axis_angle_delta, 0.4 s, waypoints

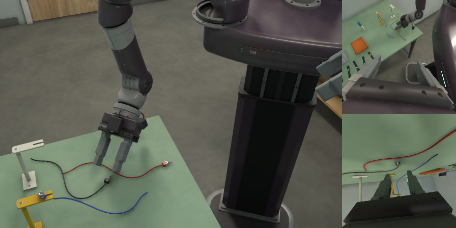R 332 -400 950, 80 -12 -59, 15 99 0, 44. L 273 40 1248, 9 -68 -73, -97 10 -21, 94. Camera 864 -91 1638, -72 -20 -66, -26 97 0

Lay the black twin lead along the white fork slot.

right position: 0.0 0.0 -0.4; rotation: 0.25 0.95 0.16 0.8
left position: 0.0 0.0 0.0
